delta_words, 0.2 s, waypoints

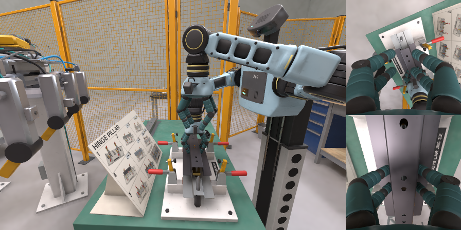R 88 350 632, 1 100 -1, 100 -1 -5, 37, tips 18 -26 130, 19 27 131, -19 27 131, -19 -26 130. L 66 159 440, 0 100 1, -91 0 42, 26, tips 19 22 131, 19 -21 131, -19 -21 131, -19 21 131. Base. Camera 487, -1 29 96, 100 2 0

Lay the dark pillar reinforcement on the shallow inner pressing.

R down 4 tipaway 0 close 15t500531486i500454472m500454473r500545474 L right 0 tipaway 0 open 1t500500500i500500500m500500500r500500500 B500500500
